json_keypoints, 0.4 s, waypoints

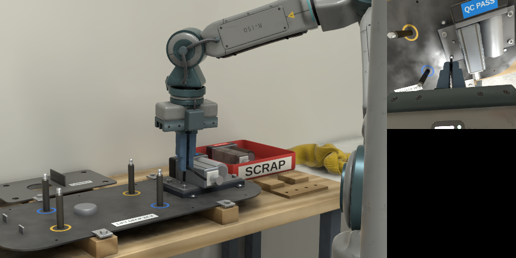R 540 38 898, 7 0 -100, -7 -100 0, 4. Camera -496 608 1192, 85 -49 -19, -49 -87 0
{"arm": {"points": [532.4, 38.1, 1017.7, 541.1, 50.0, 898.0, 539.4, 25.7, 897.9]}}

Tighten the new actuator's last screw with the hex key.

{"arm": {"points": [538.7, 27.0, 1053.7, 541.6, 39.6, 934.0, 549.3, 21.1, 933.9]}}
